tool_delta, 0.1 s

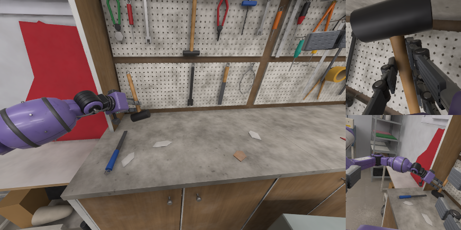R 168 -40 126, -97 7 25, 25 0 97, 128. L -202 251 587, 38 38 84, -89 41 21, 21. Camera 416, 0 48 88, 100 0 0

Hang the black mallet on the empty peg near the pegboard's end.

R500500500 L481519515499487512480
